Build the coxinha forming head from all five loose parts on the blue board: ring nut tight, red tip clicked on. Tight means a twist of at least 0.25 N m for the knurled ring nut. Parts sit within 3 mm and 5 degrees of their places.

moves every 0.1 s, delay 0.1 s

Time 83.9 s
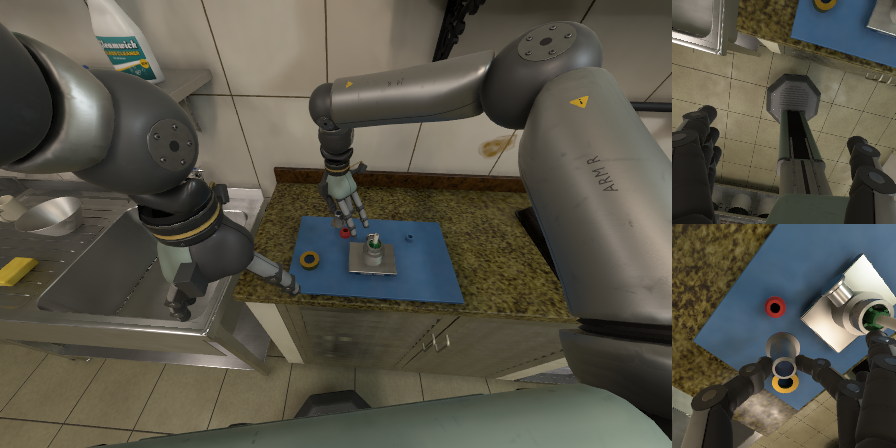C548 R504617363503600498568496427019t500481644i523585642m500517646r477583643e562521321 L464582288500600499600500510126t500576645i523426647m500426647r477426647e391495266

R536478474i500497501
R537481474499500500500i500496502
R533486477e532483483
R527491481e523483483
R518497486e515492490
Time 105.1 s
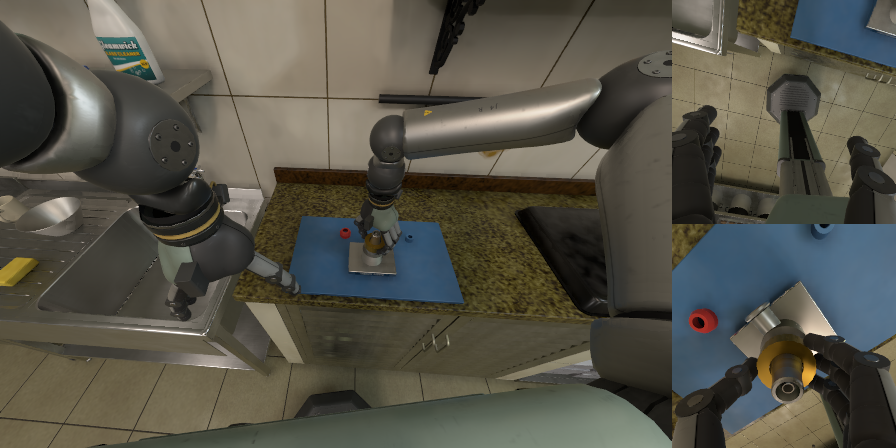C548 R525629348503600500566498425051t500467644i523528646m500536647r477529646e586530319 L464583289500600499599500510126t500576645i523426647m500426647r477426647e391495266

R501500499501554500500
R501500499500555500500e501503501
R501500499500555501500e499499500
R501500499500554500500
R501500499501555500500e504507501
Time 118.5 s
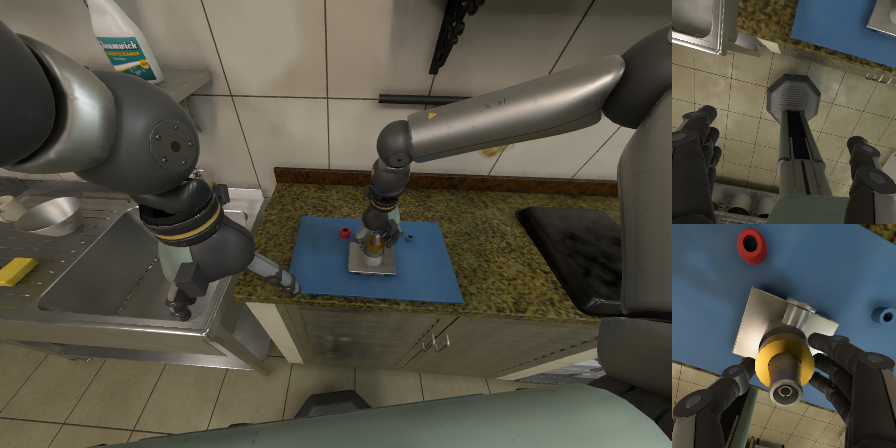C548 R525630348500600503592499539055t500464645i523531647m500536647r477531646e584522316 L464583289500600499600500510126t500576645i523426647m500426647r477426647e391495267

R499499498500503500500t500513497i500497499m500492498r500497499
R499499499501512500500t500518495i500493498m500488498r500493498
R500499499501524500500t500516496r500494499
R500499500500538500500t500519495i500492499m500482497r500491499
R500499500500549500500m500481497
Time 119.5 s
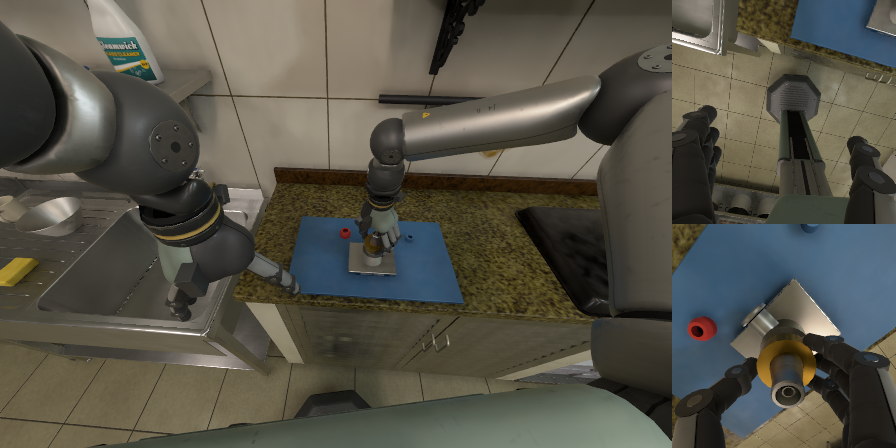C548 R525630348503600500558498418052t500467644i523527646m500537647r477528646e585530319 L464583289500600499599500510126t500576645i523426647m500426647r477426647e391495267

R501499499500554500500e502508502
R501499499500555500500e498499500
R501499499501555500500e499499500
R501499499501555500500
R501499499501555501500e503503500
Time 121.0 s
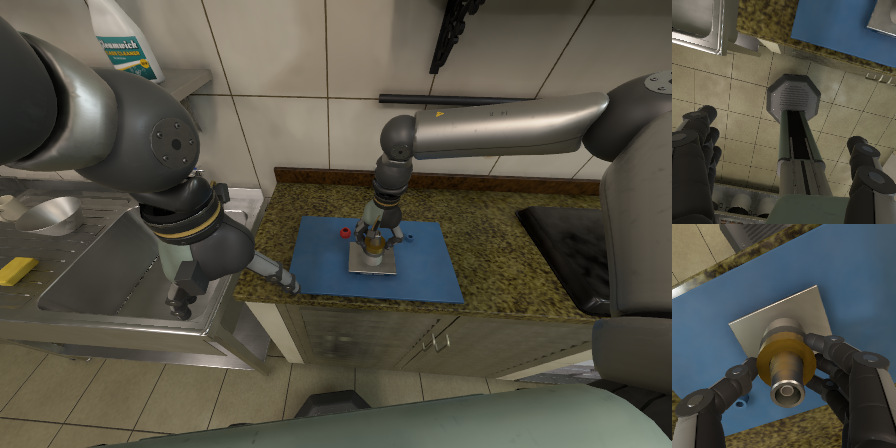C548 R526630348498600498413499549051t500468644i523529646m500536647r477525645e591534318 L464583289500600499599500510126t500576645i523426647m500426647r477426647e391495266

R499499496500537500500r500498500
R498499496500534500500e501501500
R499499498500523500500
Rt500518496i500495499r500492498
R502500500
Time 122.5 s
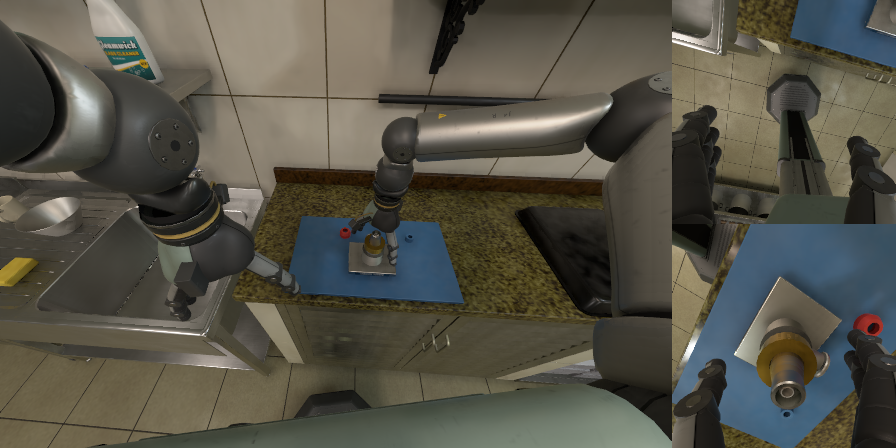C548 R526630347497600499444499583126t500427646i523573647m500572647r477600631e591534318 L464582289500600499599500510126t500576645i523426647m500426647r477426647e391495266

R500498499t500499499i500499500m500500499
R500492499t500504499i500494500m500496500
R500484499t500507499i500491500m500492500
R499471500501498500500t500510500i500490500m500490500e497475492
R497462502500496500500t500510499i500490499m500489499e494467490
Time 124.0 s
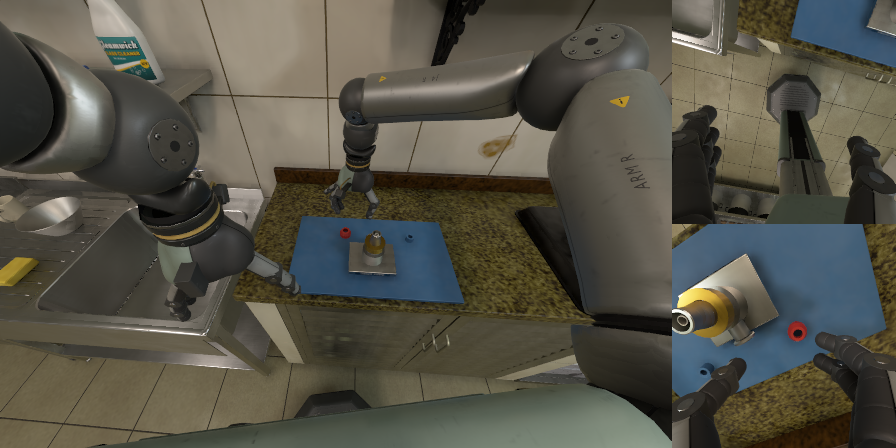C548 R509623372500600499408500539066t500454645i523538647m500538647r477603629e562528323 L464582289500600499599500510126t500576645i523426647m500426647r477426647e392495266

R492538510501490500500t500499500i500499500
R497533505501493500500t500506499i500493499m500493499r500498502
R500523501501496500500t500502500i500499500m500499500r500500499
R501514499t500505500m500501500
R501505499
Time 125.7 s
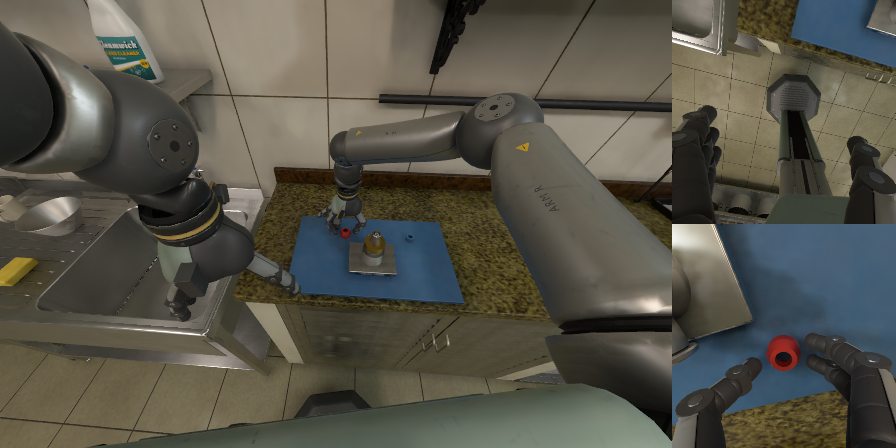C548 R506648375500600500404500527044t500469644i523529646m500530646r477602630e556543327 L464582288500600499599500510126t500576645i523426647m500426647r477426647e392495266

R501504499
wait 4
Rt500502500i500499500m500499500
R501499499t500505500i500495500m500495500
Rt500508500i500492500m500492500
Rt500511500i500489500m500489500
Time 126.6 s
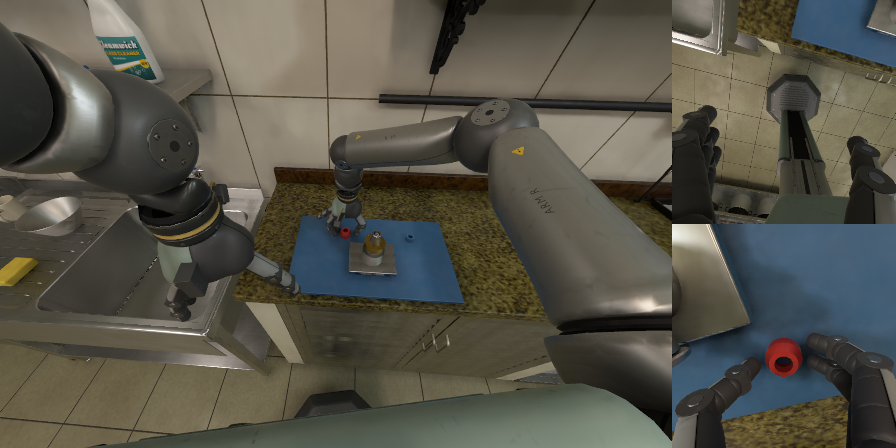C548 R506649375500600500404500527043t500469645i523529646m500529646r477602629e556544328 L464582288500600499600500510126t500576645i523426647m500426647r477426647e392495266

Rt500504499i500497499m500497499
Rt500517495i500488497m500488497r500496504
Rt500530486i500478491m500476490r500494505
Rt500538479i500472487m500467486r500494505
Rt500535480i500475488m500466485r500494505
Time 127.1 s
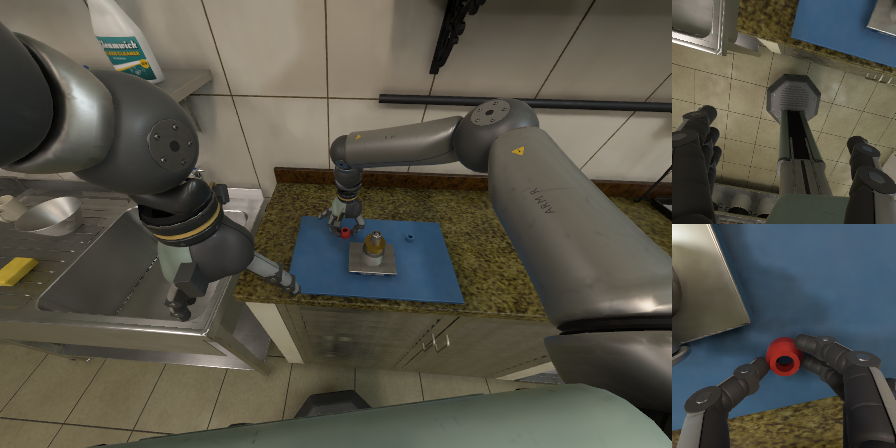C548 R506649375500600500404500527029t500478644i523518645m500525646r477599633e556544328 L464582288500600499599500510126t500576645i523426647m500426647r477426647e392495266

Rt500536480i500474489m500465485r500494505
R500498499t500531485i500478491m500468487r500493505
R500496499t500526488i500481493m500471489r500494505
R501491499t500523490i500484494m500473490e497493499
R502485497t500526488i500482492m500469488r500497502
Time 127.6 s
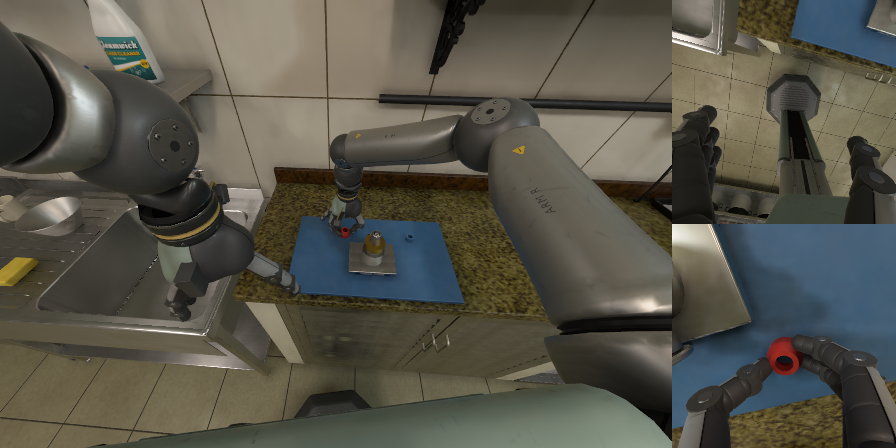C548 R506648375500600500404500527027t500480642i523516645m500525646r477590639e555542327 L464583289500600499600500510126t500576645i523426647m500426647r477426647e392495266

R505471493t500522490i500485493m500472489r500498501
R509461487
R514457482
R517458477
R519461474t500526488i500482492m500469487e527473487
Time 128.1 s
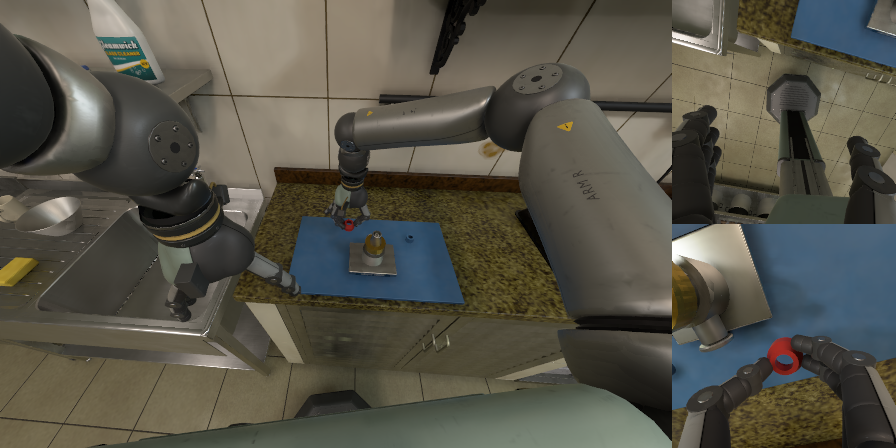C548 R511631370500600501404500527027t500480643i523516645m500524646r477584643e567529323 L465583288500600499600500510126t500576645i523426647m500426647r477426647e392495266

R520463473499501500500t500529485i500479490m500466485r500505497e527474485
R521466471t500533482i500476488m500463482
R521468470499500500500
R520475472
R518482476
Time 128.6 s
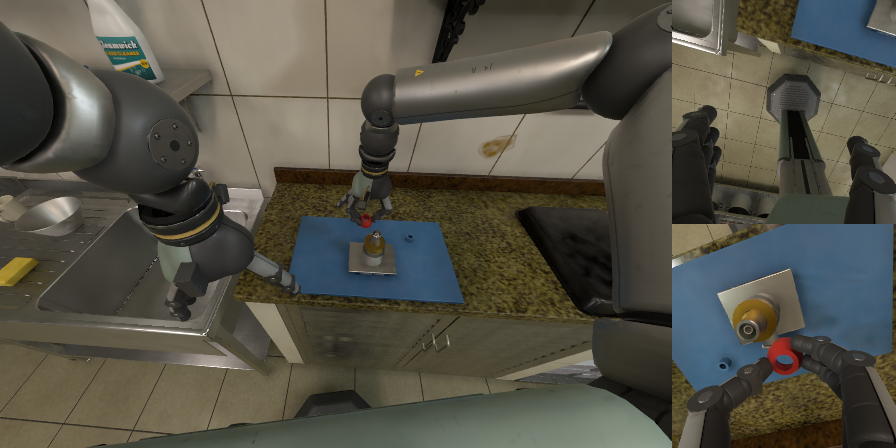C548 R521612355500600501404500528026t500481642i523516645m500524646r477588641e583518314 L464582289500600499600500510126t500576645i523426647m500426647r477426647e391495266

R512492483t500530485i500478489m500465484
R507500490t500527488i500480491m500468486r500499500
Rt500522491i500485493m500472488
R500501498
Rr500496502
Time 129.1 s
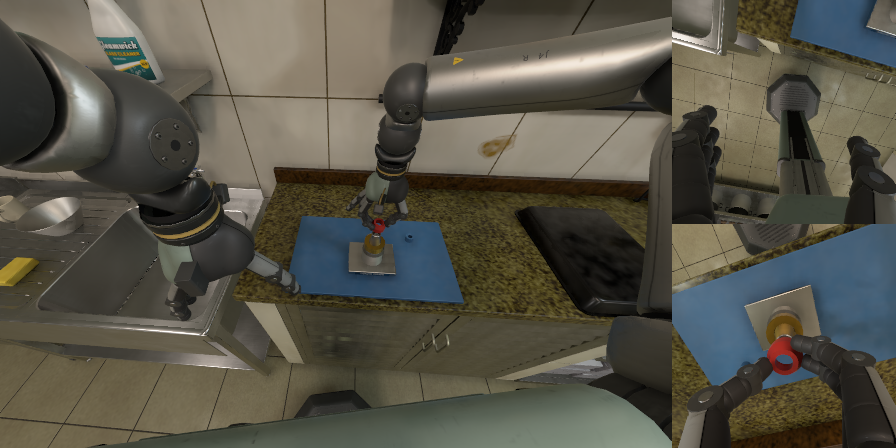C548 R526610349500600500404500528027t500480643i523516645m500524646r477587641e588517312 L464582289500600499600500510126t500576645i523426647m500426647r477426647e391495267

Rm500472489r500495503
hold
R500499499499500499500m500473489r500496502
R500499500499500497500
R499499500498500495500e481494504
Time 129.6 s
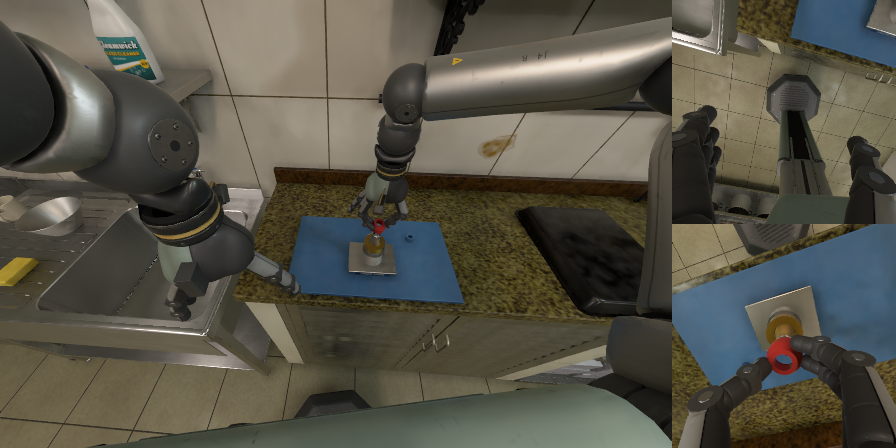C548 R526610349501600499404501528027t500479643i523515644m500524646r477582644e586517313 L464582289500600499600500510126t500576645i523426647m500426647r477426647e391495267

R499499500497500493500e473489503
R499499500497500492500i500486494r500498500
R500498499497500493500e474491502
R500498499498500495500r500498501
hold
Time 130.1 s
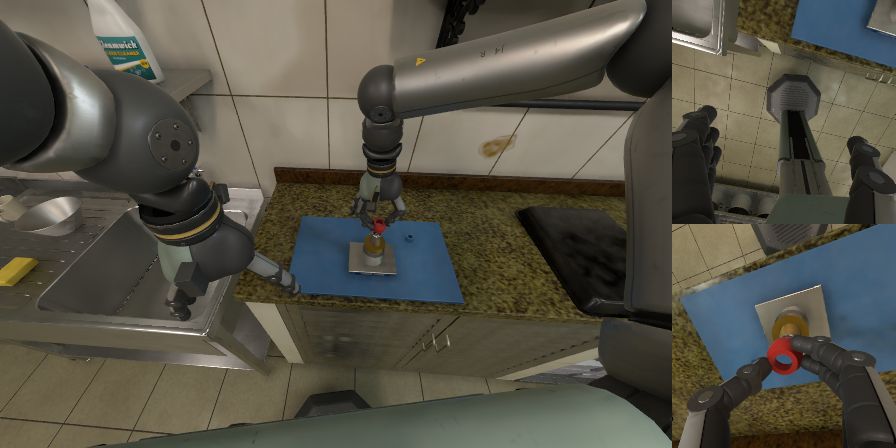C548 R526610349513599494405515527027t500479643i523515644m500524646r477578644e574512314 L465582289500600499599500510126t500576645i523426647m500426647r477426647e392495266

R501500498499500499500
hold
R501500499500500500500
hold
R500501499
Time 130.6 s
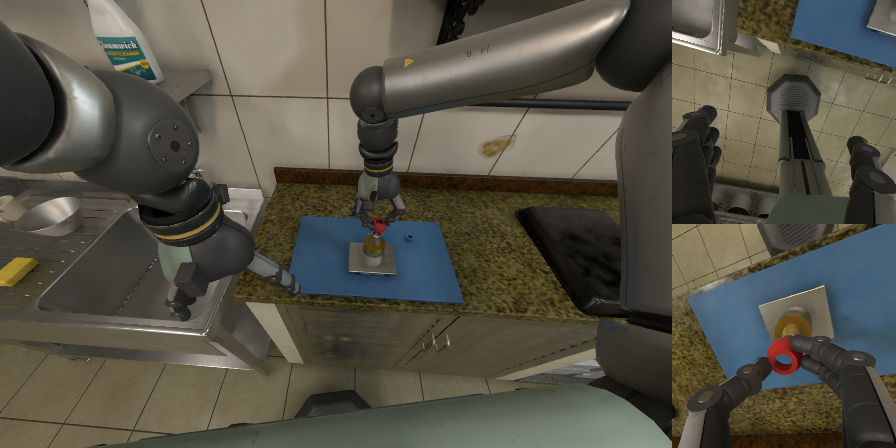C548 R526610349515599493405516527027t500479643i523515644m500524646r477578645e573512314 L464583289500600499600500510126t500576645i523426647m500426647r477426647e391495266

R500506498499500500500
R500512498498500501500
R501514499
R501512500
R501511499
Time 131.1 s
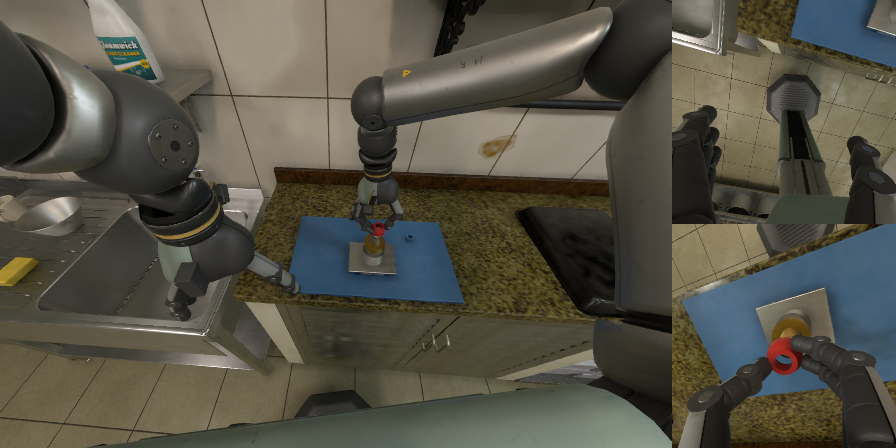C548 R526615349514599491405516527027t500479643i523515644m500524646r477578645e573515316 L464583289500600499600500510126t500576645i523426647m500426647r477426647e391495266

R500510498
R501513498500500500500t500527488i500483493m500470487
R501515499t500530485i500480491m500467485
R502516500t500535479i500477489m500468486
R502516500e497507504
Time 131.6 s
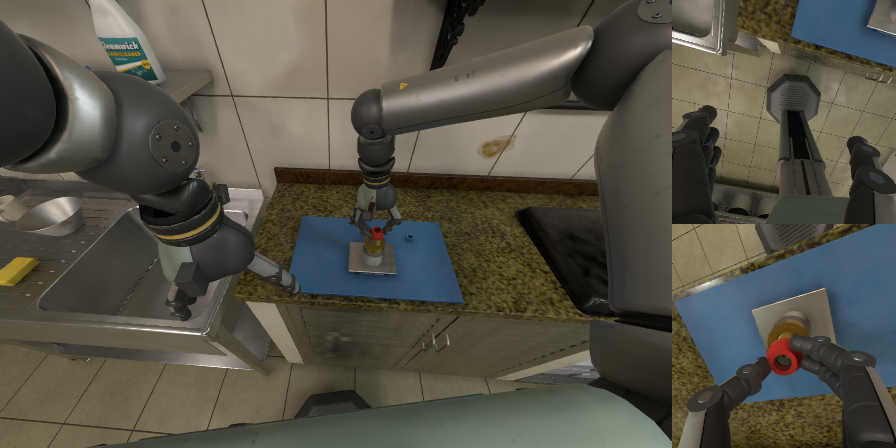C547 R526619350514599491405516527027t500479643i523515644m500523646r477578645e573518318 L464583289500600499600500510126t500576645i523426647m500426647r477426647e392495268

Re497506503
R502515499
hold
hold
R503512499
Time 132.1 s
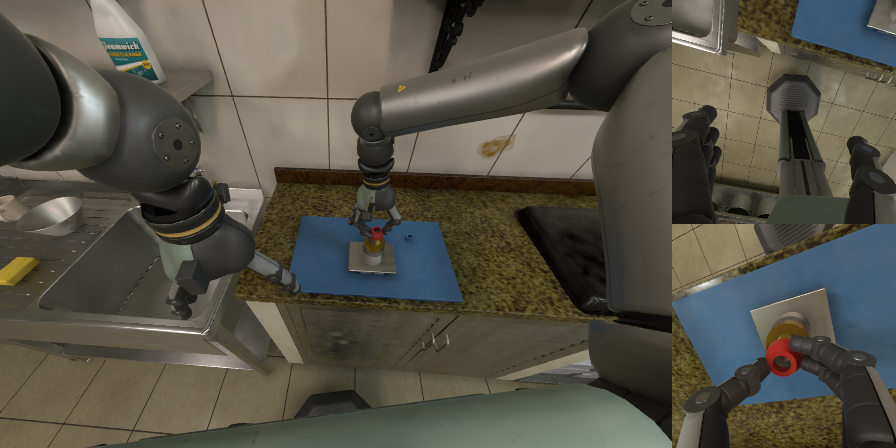C547 R525619351513599491405515527027t500478642i523514643m500522645r477578645e573518319 L464583290500600499600500510126t500576645i523426647m500426647r477426647e392495268

R503509499
R502505499
R502502499
R502499499
R502497499
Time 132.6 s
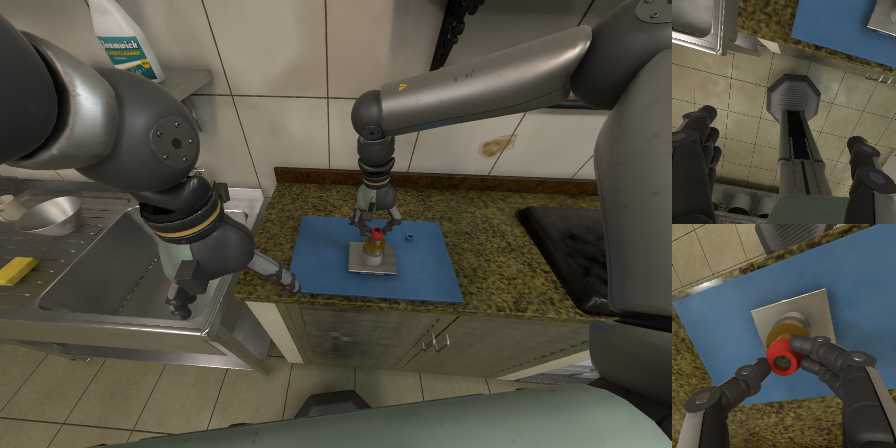C547 R526619349513599490405515527026t500479642i523515644m500523646r477578645e573517317 L464582289500600499599500510126t500576645i523426647m500426647r477426647e392495267

hold
Rt500534482i500476488m500467486
hold
R501498500
Rt500526488i500480491m500473490
Rt500509497i500493498m500490498
R501498500500499500500t500499500i500500499m500499500
Ri500501500m500500499
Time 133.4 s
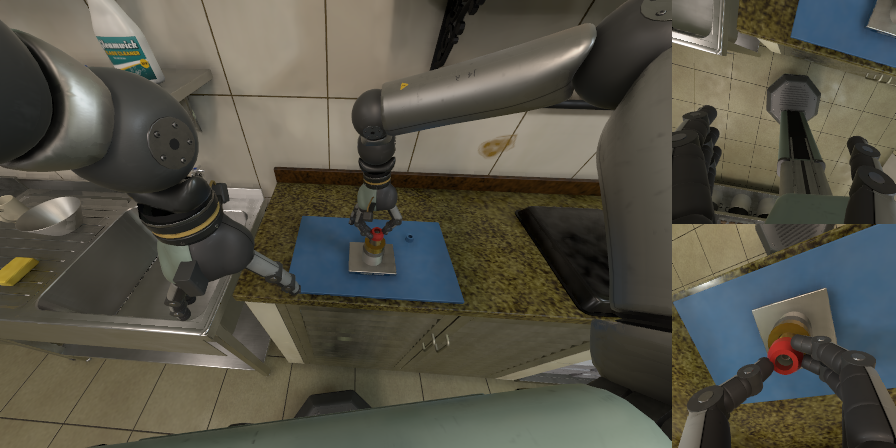C548 R526618349514599491405516526027t500480643i523516645m500525647r477578645e573517317 L464582289500600499599500510126t500576645i523426647m500426647r477426647e391495267

R501497499t500499499m500500499
R501492499i500501500m500500499
R500484498t500497500i500503500m500502500
R499471493t500492501i500510500m500506500r500508496
R499460486t500487502i500515501m500509500r500514492e499471482
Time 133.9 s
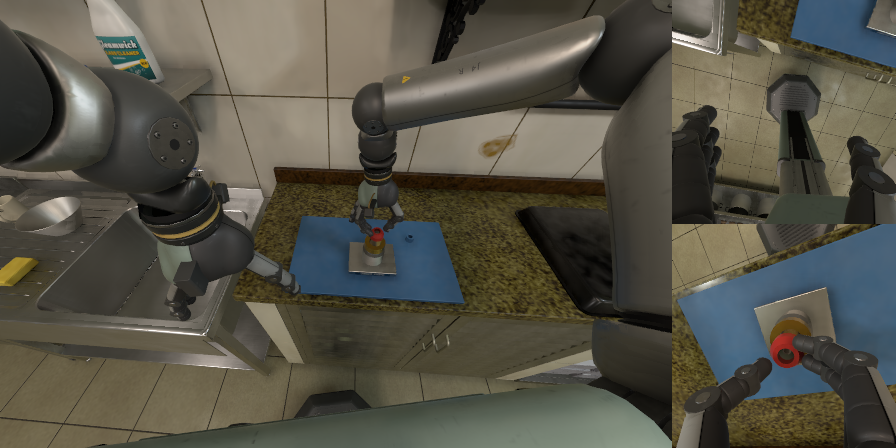C548 R526613349514599491405516526031t500478642i523519645m500527646r477578645e574513314 L464582289500600499599500510126t500576645i523426647m500426647r477426647e391494266

R499457476t500484502i500517501m500511500r500517489e500465476
R498460469t500487501i500513501m500509500r500516489e504471476
R497466469500501500500t500491501i500508501m500505500r500512491e503474477
R498474475e501478480
R499483482i500502500r500504497e501487487
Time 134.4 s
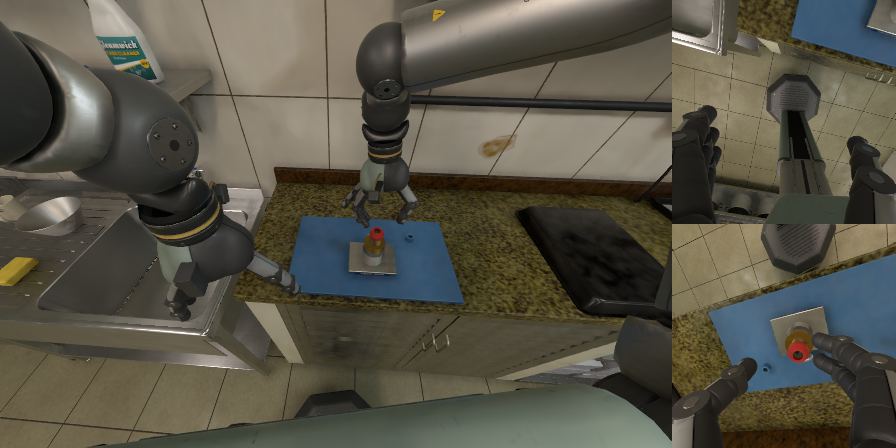C547 R525593336514599492405516527059t500461645i523537647m500538646r477600632e576497302 L464582289500600499600500510126t500576645i523426647m500426647r477426647e391495267

R500490489
R500495495
hold
hold
hold
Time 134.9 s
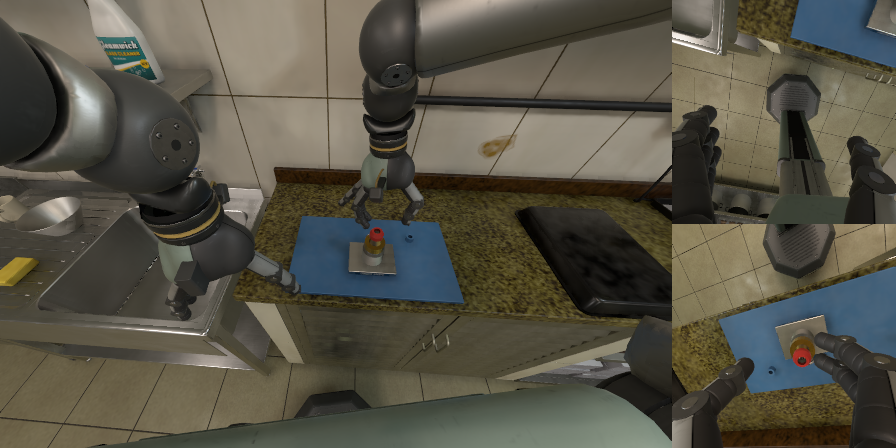C548 R525590332514599491405516527061t500460645i523539646m500539646r477603629e576496299 L464583289500600499599500510126t500576645i523426647m500426647r477426647e391495267

hold
hold
hold
hold
hold
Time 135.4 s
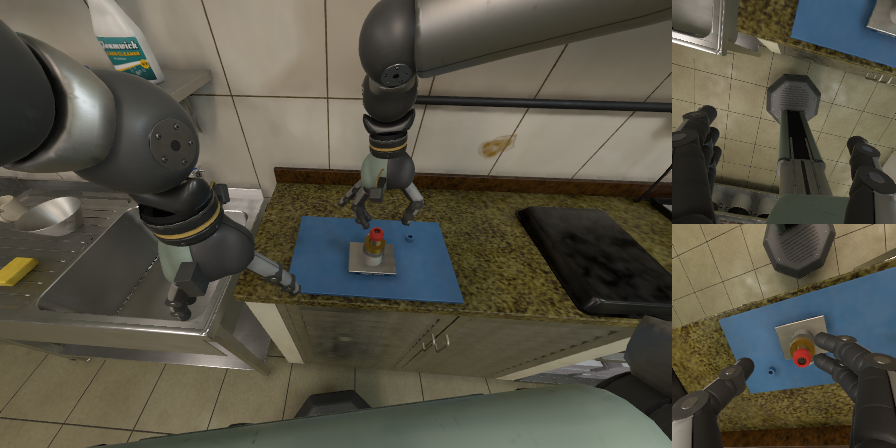C548 R525590332514599491405516527061t500460645i523539646m500539646r477602629e576496300 L464582289500600499600500510126t500576645i523426647m500426647r477426647e391495267

hold
R501499498
hold
hold
hold
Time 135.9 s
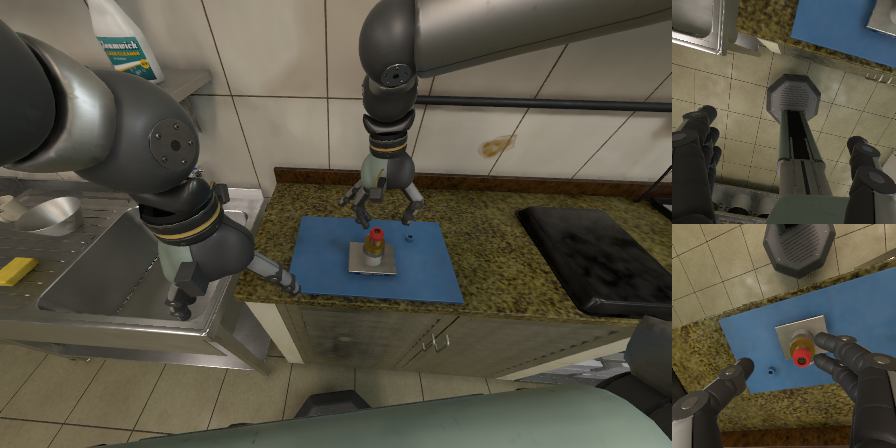C548 R525590332514599491405516527061t500460645i523539646m500539646r477602629e577496299 L464582289500600499599500510126t500576645i523426647m500426647r477426647e391495267

done
